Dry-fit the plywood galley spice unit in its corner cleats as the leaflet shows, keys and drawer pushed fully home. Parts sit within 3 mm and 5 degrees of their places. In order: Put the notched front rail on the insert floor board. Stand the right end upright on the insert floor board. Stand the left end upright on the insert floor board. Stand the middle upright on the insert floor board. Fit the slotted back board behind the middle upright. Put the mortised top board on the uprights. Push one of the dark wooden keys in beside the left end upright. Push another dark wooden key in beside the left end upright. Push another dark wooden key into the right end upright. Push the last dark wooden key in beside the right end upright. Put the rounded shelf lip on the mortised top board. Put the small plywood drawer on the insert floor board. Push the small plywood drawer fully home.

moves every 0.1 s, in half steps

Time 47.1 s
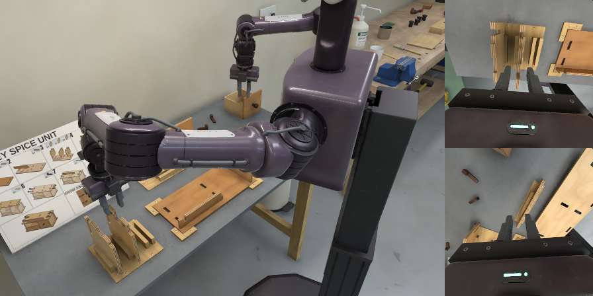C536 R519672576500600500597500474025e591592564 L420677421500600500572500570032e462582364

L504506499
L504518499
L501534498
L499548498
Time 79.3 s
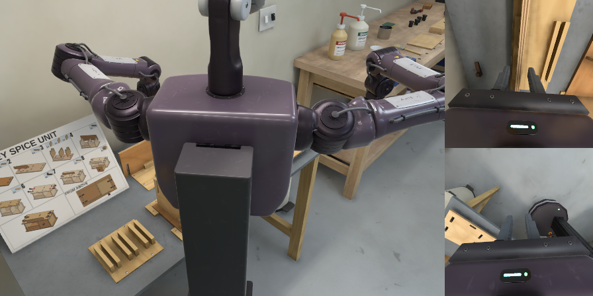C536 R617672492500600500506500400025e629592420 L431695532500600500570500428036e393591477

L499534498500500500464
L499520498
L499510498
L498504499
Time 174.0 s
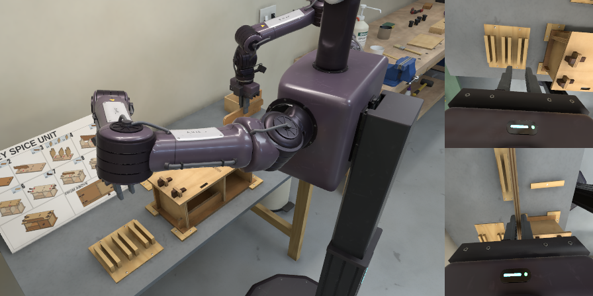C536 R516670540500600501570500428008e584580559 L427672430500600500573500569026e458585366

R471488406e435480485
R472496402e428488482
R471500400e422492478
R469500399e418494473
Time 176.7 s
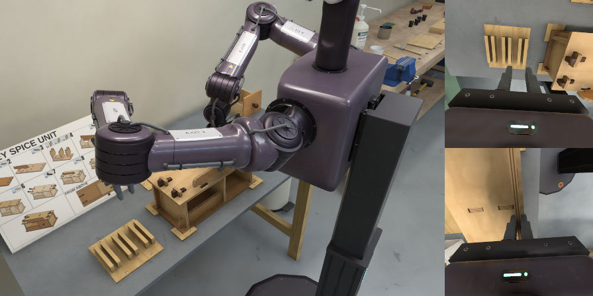C536 R493679467500600500570500428008e528579525 L427672430500600500573500569026e458584366

R503504503
R503506503
R503506503
R504506501
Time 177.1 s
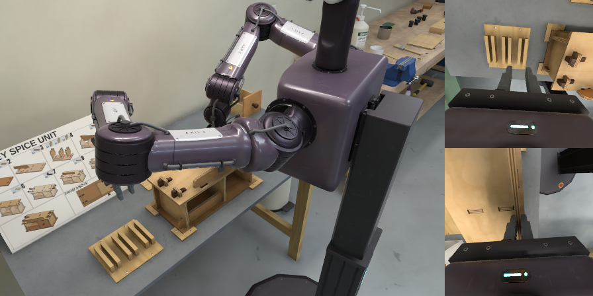C536 R493681468500600500570500429008e528579525 L427672430500600500573500569026e458584366

R504508501
R504506501
R504502499
hold
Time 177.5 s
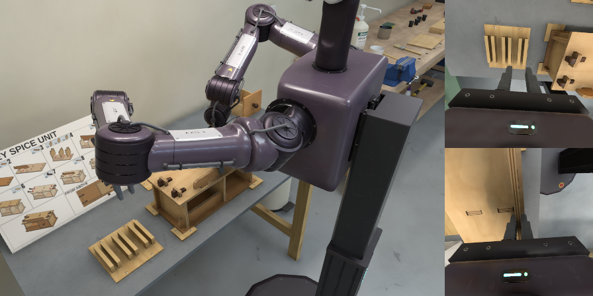C536 R494682467500600500570500429008e528580525 L427672430500600500573500569026e458584366

R504500499
hold
R506498498
R504498501
R501500502
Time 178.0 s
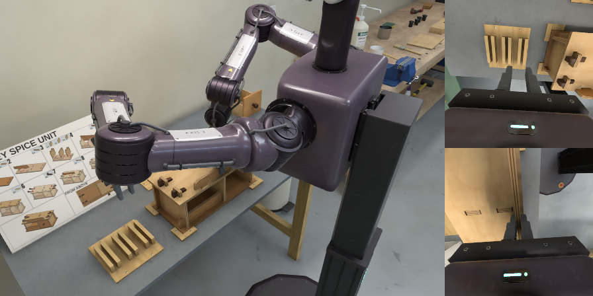C536 R494682467500600500570500429008e528580525 L427672430500600500573500569026e458584366

R499500502
R499500502
R501500502
R503500503
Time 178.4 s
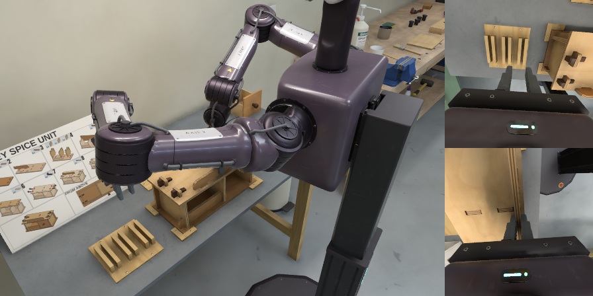C536 R493682467501600500570500429008e528581525 L427672430500600500573500569026e458584366

R505502503
R507502502
R507502502
R504506501
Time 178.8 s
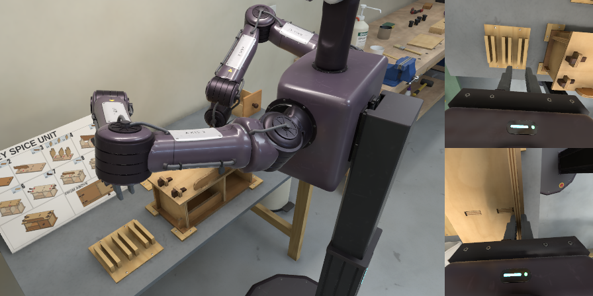C536 R494683468500600500570500429008e528581525 L427672430500600500573500569026e458584366

R504508499
R502508499
R502506499
hold
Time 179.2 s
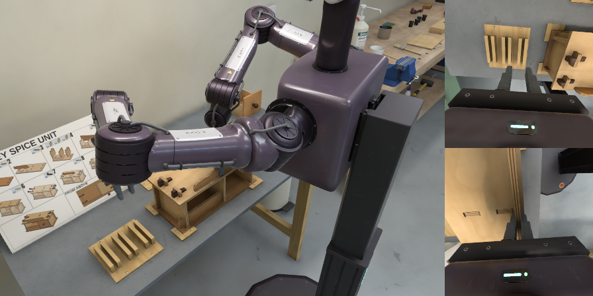C536 R494684467500600500570500428008e527582525 L427672430500600500573500569026e458584366

hold
R502500501
hold
hold
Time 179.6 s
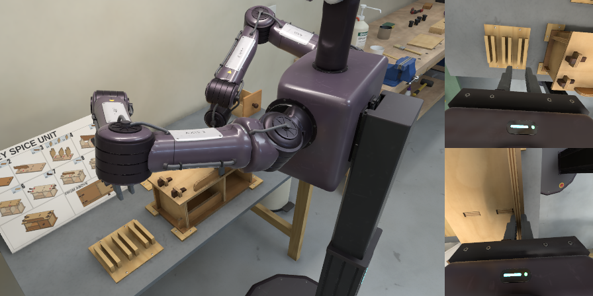C536 R494684468500600500570500429008e527582525 L427672430500600500573500569026e458584366

hold
R504498501
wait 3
R502498499500500500516
R502500499
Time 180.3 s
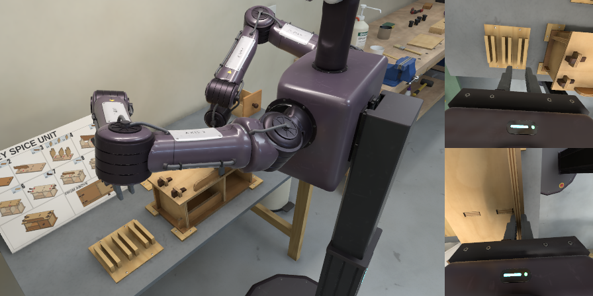C536 R494684467500600500570500429008e527582525 L427672430500600500573500569026e458584366

R504504501
R504506501
hold
hold
hold
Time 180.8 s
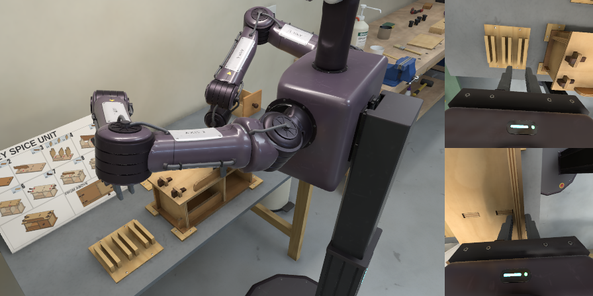C536 R494685467500600500570500428024e527582525 L427672430500600500573500569026e458584366

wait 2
R502496501
R502486501
R504474501500500500516
R504460501
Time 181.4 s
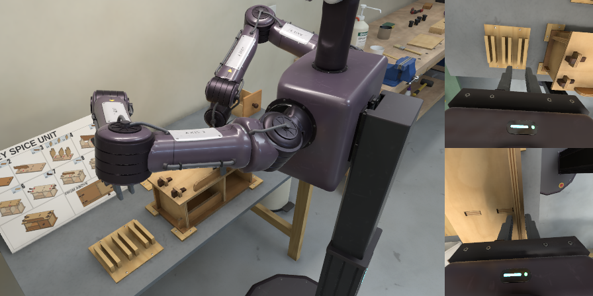C536 R494683467500600500570500429024e528581525 L427672430500600500573500569026e458584366

R506454505
R510468526
R516484554
R524496578e545488551
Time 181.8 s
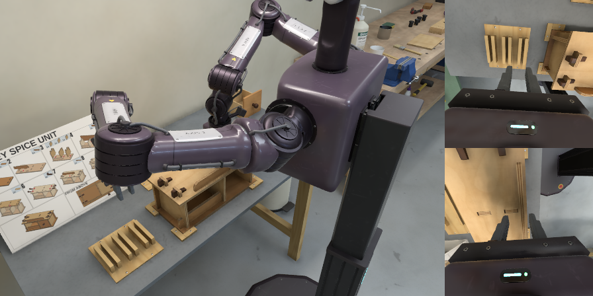C536 R495675473501600500570500429040e533577531 L427672430500600500573500569026e458584366

R527500596
R529502602
R529504600
R528504598
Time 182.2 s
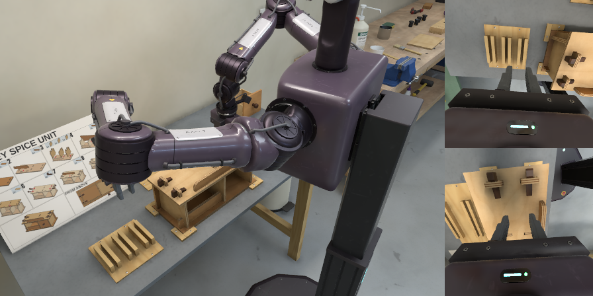C536 R501676496500600500570500428040e547576545 L427672431500600500573500569026e458584366

R528506598e567498540
R528506598e564498533
R528506598e564504531
R529506602e563506527
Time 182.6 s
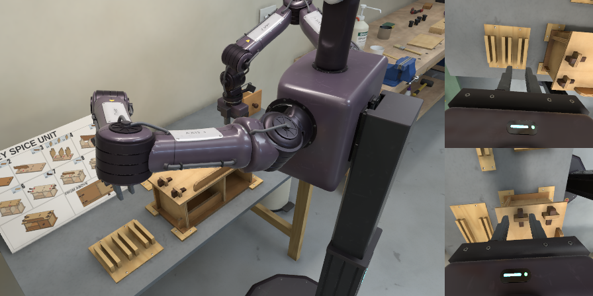C536 R506677517501600500570500429040e563576553 L427672430500600500573500569026e458585365

R529506602
R529506600
R528508598
R526506599e549522516
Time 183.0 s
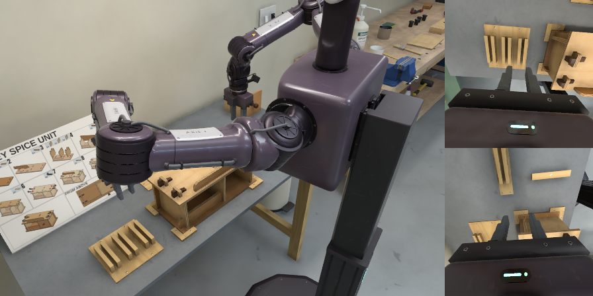C536 R512679540501600500570499429040e577578558 L427672430500600500573500569026e458584365

R527506601e544526514
R529508600e534518508
R528506598
R526504599502500501500e521520506
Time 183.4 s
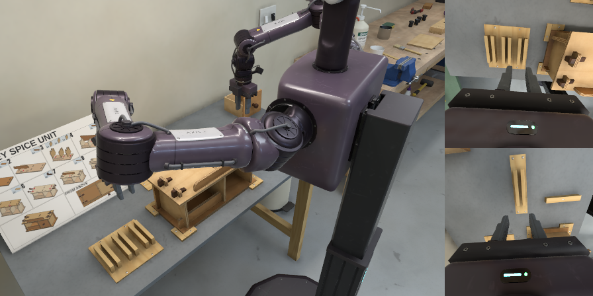C536 R518681563500600500570499429040e586583560 L427672431500600500573500569026e458585365

R527506596e514522506
R530506598e503514503
R528506598
R526506599e487518504
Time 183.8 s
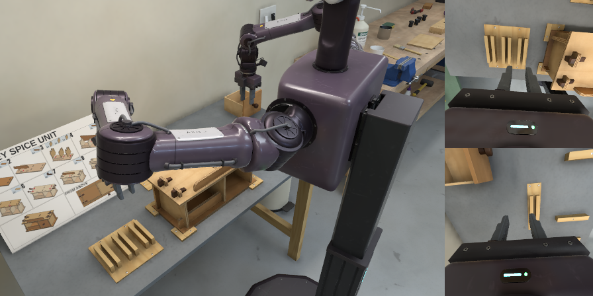C536 R524682585500600500570500429040e589586561 L427672431500600500573500569026e458585365

R526506597
R527506596
R525504595
R523504589
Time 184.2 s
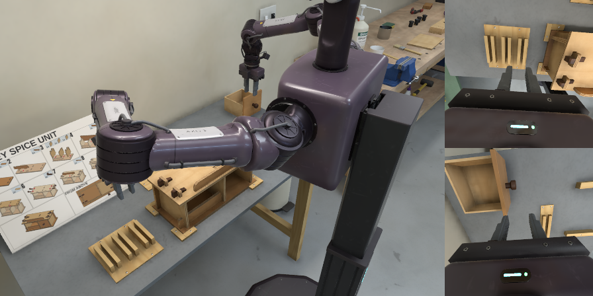C536 R528684605500600500570500429040e583590562 L427672431500600500573500569026e458584366

R522504577
R516502554
R509500531
R506498513
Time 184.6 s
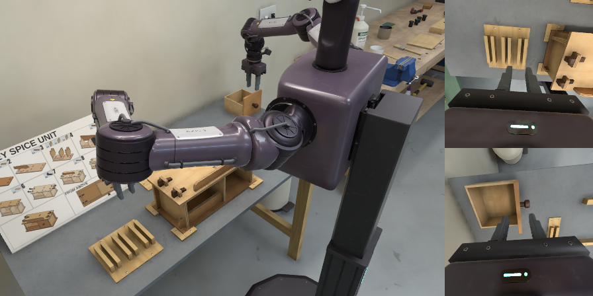C536 R532685621500600500570500429040e574594561 L427672431500600500573500569026e458584365

hold
hold
hold
hold
hold
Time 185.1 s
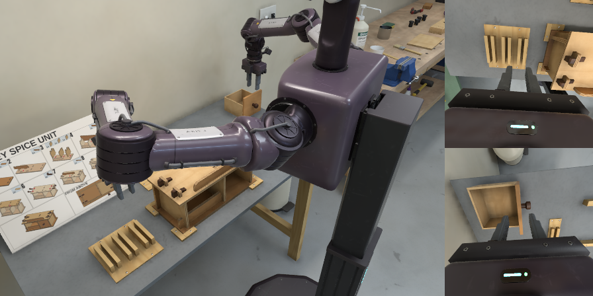C536 R532685622500600501570500429040e574594561 L427672431500600500573500569026e458584365

R502498493
R501498491
hold
hold
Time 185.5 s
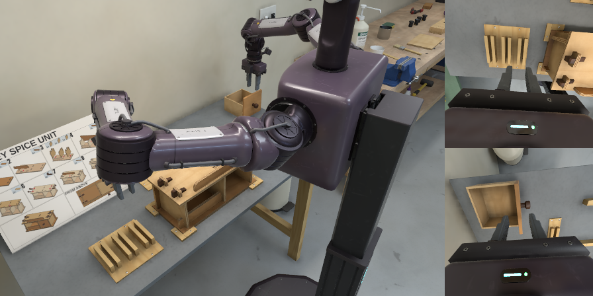C536 R532685621500600501570500429040e575594561 L427672431500600500573500569026e458584365

R501506496
R501518496
R501536496e483534499
R503548495e483548499
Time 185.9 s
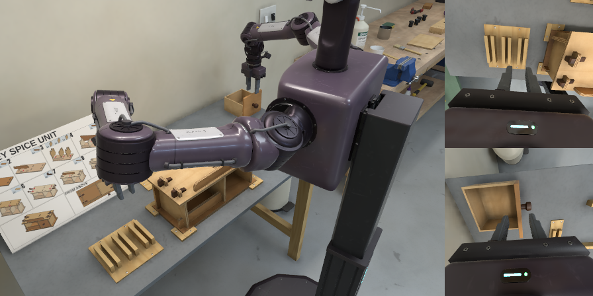C536 R532689621500600501570500429040e574597561 L427672431500600500573500569026e458584365

R503550495
R503542495500500500460
R503528495
R501514498
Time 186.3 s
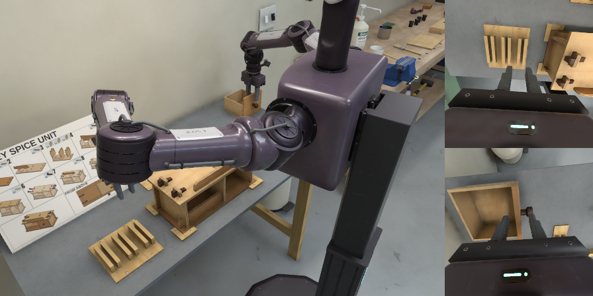C536 R532700621500600500570500429035e572604561 L427672431500600500573500569026e458585365

R501504498
hold
hold
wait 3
R503492495
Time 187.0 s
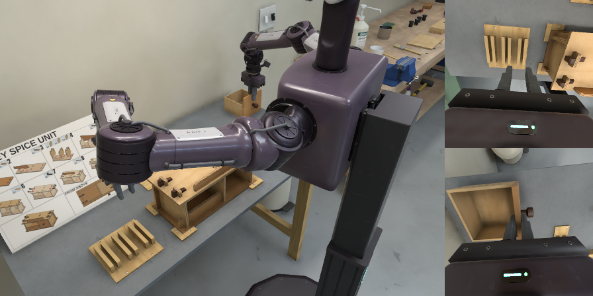C536 R532700621500600500570500429009e571604561 L427672431500600500573500569026e458585365

R503484495
R505472494
R510460491
R519454480
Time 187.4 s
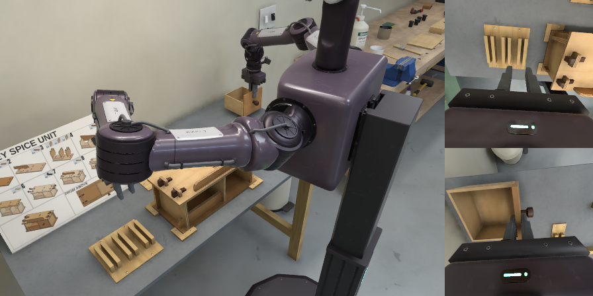C536 R533695620500600500570500429009e574601561 L427672431500600500573500569026e458585365

R527454471
R523466474
R516478483
hold
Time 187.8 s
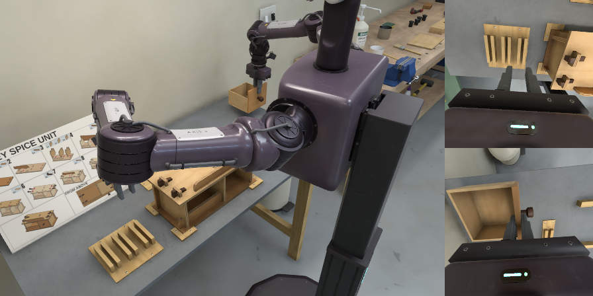C536 R537688615500600500570500429009e585596563 L428672431500600500573500569026e458585365

R501496496
R501498496
hold
hold
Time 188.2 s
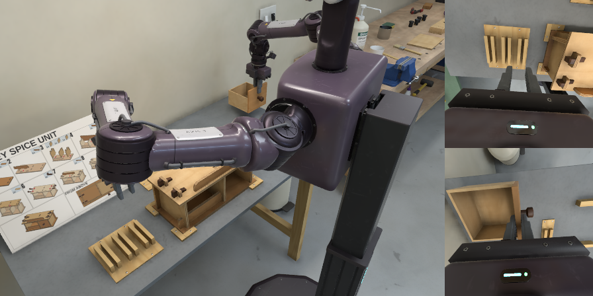C536 R537688615500600500570500429009e586596563 L427672431500600500573500569026e458585365

hold
hold
R502496499
hold
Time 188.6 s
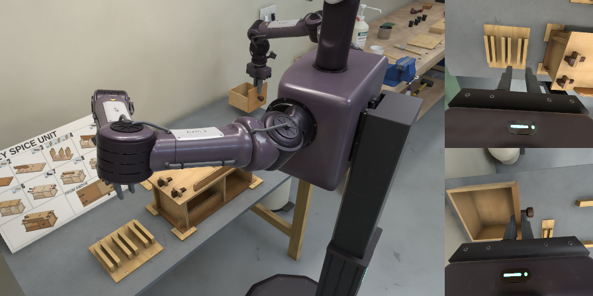C536 R537688615500600500570500429009e586596563 L427672431500600500573500569026e458585365

hold
hold
B497501500
B487502500
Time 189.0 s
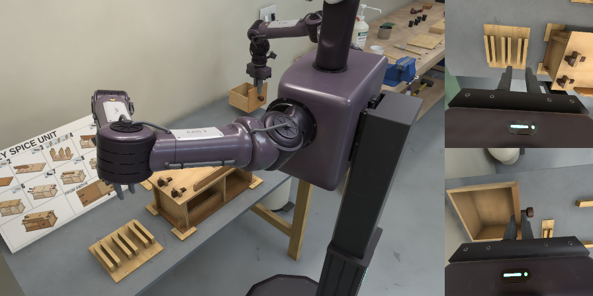C536 R537688615500600500570500429009e586596562 L427672431500600500573500569026e458585365

B473504500
B461507500
B451509500
B444509500
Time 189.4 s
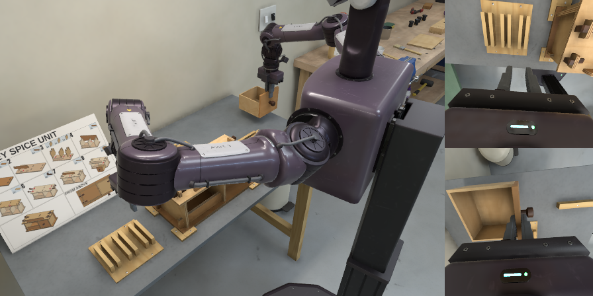C536 R552687601500600500570500428009e599595551 L442672416500600500573500569026e470585352

R500496494 B441509501
B443510501
B447509500
B454508500
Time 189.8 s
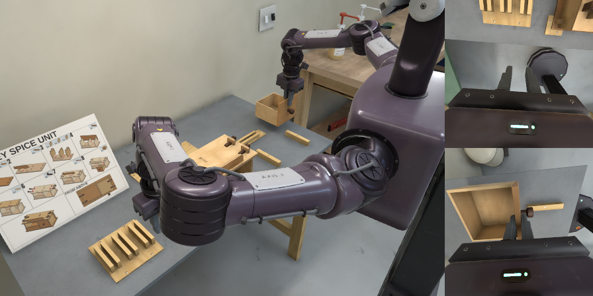C536 R569687583500600500570500429009e615596532 L459672398500600500573500569026e488585335

B465506500
B477504500
B490501500
hold
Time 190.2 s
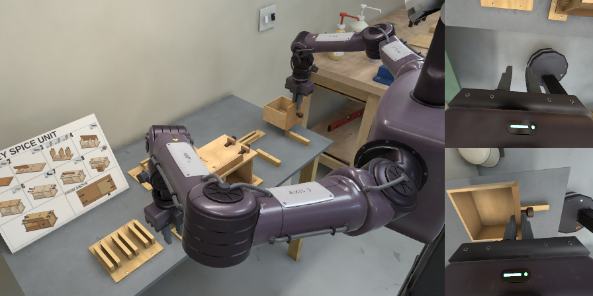C536 R576687576500600500570500429009e623596524 L466672392500600500573500569026e496584328

hold
hold
hold
hold
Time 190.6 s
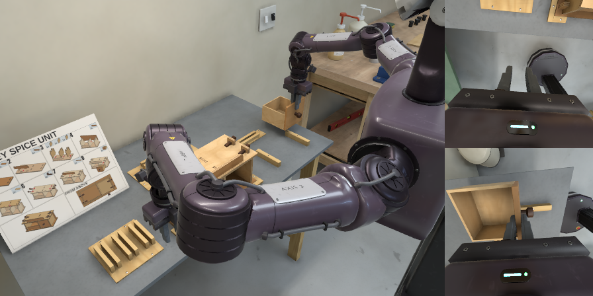C536 R575688578500600500570500429009e623596525 L465672393500600500573500569026e496585327

hold
hold
hold
hold
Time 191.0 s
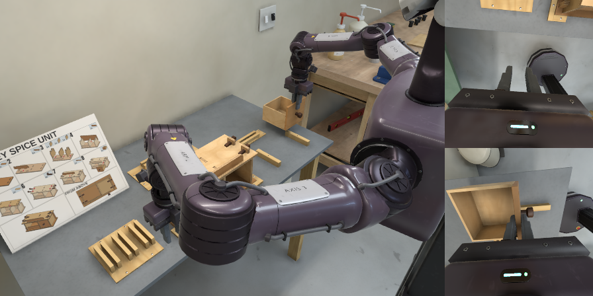C536 R575688577500600500570500429009e623596525 L465672393500600500573500569026e496585327

R501496483
R501494462
R502494437
R501496414
